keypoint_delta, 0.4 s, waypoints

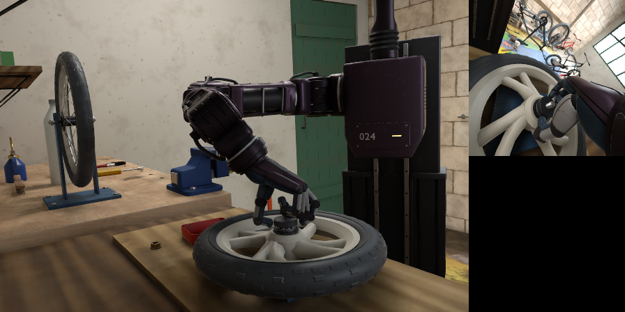R 70 188 569, 1 100 0, 100 -1 -4, 26, tips 13 13 90, 14 65 91, 5 38 62, -9 34 53, -18 33 48. Base. Camera 278, -1 12 99, 100 6 0

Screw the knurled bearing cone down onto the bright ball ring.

R502500501503499487492500510t500500500i500500500m501499497r500500500l500500500 B500500500
